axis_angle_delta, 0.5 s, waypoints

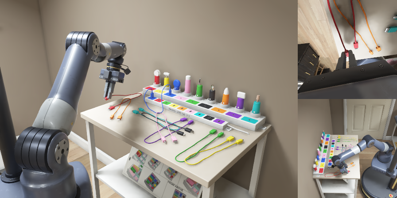R 313 462 54, -32 -27 -91, 64 -77 1, 11. Base. Camera 151 -653 481, 29 88 -37, 95 -31 0

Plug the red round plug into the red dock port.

position: 8.9 3.5 2.8; rotation: 0.55 -0.78 -0.31 32.6; gripper: 0.0
base: 0.0 0.0 0.0
